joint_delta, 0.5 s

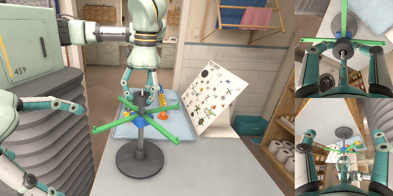R joints 79 81 -66 137 -94 78 81, 350 -233 268, 18 55 -82, -70 65 29, 142, tips 0 -82 147, 71 41 146, -71 41 146. L joints 90 20 -73 107 -134 133 118, 439 47 260, 0 -2 -100, 17 98 -2, 47, tips 0 30 146, 28 -16 146, -28 -16 146. Torso joints 427. Base. Camera 552 -399 471, -19 88 -43, 97 24 5

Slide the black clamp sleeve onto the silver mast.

R500501500500501500499500t500499500i500499500m500500500 L483502496508490489509485t500488496i484509494m516508495 B500500500
